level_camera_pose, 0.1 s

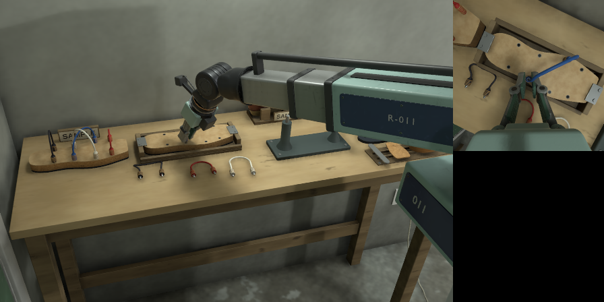R -93 653 1026, -34 87 36, 73 0 69, 11. Camera 713, 1 57 82, 100 -2 0
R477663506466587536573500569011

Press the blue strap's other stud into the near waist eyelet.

R477665506466587536573500569000
